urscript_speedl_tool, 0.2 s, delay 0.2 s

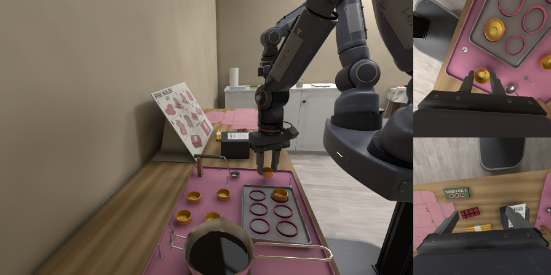R 260 145 906, 0 100 0, -20 0 -98, 110. L 172 319 561, 0 100 0, -97 0 -25, 37. Base. Camera 361, -2 35 94, 100 5 0

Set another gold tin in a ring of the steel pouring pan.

speedl(in_tool([0.000, 0.002, 0.000, 0.00, 0.00, 0.00]), a=5) # right
rq_move(0) # right
speedl(in_tool([0.119, 0.112, -0.002, 0.00, 0.00, 0.00]), a=5) # left
rq_move(173) # left
set_base([0.000, 0.000, 0.00])
